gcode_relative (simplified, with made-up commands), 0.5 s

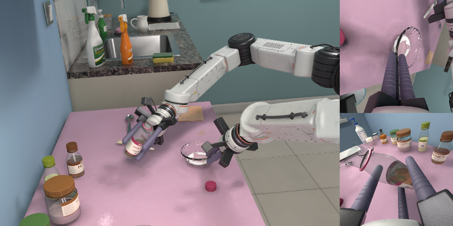R 709 -283 85, 75 61 -24, 62 -55 56, 63. L 501 -217 35, 25 -66 -71, 25 -66 71, 9. Camera 907 662 615, -28 -87 -40, -94 33 -6

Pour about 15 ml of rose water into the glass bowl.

T1 G91 G1 X-57.6 Y-17.5 Z-9.6 A-13.5 B-10.7 C9.6 S54.6
T2 G91 G1 X0.0 Y0.0 Z0.0 A0.0 B0.0 C0.0 S7.6
